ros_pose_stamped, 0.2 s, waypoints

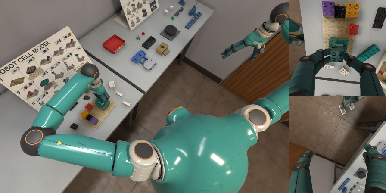R 333 -383 344, 1 0 -100, 40 92 0, 126, tips 0 -75 146, 12 74 147, -12 74 147. L 414 326 105, -2 -3 -100, 78 63 -4, 25, tips 0 20 145, 12 -22 146, -12 -22 146. Base. Camera 26 295 875, 38 -24 -89, -32 -94 12
right_pose: {position: {x: 0.3333, y: -0.3831, z: 0.3439}, orientation: {x: 0.206, y: 0.979, z: 0.001, w: 0.004}}
right_gripper: {position: 0.1261}
right_thumb: {thumb_x: 0.0000, thumb_y: -0.0749, thumb_z: 0.1456}
right_index: {index_x: 0.0115, index_y: 0.0736, index_z: 0.1467}
right_middle: {middle_x: -0.0115, middle_y: 0.0736, middle_z: 0.1467}
left_pose: {position: {x: 0.4137, y: 0.3256, z: 0.1053}, orientation: {x: -0.429, y: -0.903, z: 0.020, w: 0.004}}
left_gripper: {position: 0.0249}
left_thumb: {thumb_x: 0.0000, thumb_y: 0.0198, thumb_z: 0.1447}
left_index: {index_x: 0.0115, index_y: -0.0222, index_z: 0.1462}
left_middle: {middle_x: -0.0115, middle_y: -0.0222, middle_z: 0.1461}
base: {forward: 0.0000, left: 0.0000, turn_left: 0.000}

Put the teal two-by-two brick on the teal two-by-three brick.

right_pose: {position: {x: 0.3334, y: -0.3830, z: 0.3440}, orientation: {x: 0.206, y: 0.979, z: 0.001, w: 0.004}}
left_pose: {position: {x: 0.4137, y: 0.3256, z: 0.0987}, orientation: {x: -0.429, y: -0.903, z: 0.021, w: 0.005}}
left_gripper: {position: 0.0100}
left_thumb: {thumb_x: 0.0000, thumb_y: -0.0104, thumb_z: 0.1296}
left_index: {index_x: 0.0115, index_y: 0.0046, index_z: 0.1345}
left_middle: {middle_x: -0.0115, middle_y: 0.0046, middle_z: 0.1352}
base: {forward: -0.0001, left: 0.0001, turn_left: 0.000}
